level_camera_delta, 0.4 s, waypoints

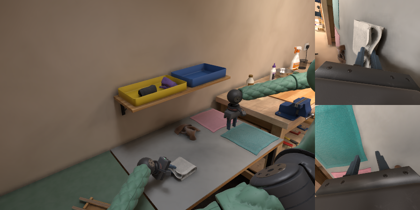R 427 723 1129, 0 100 0, -82 0 -57, 46. L 32 819 873, 64 59 49, -47 81 -36, 18. Camera 856, -3 43 90, 100 6 0

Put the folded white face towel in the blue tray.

R501500500500500500500 L485485490491500512507
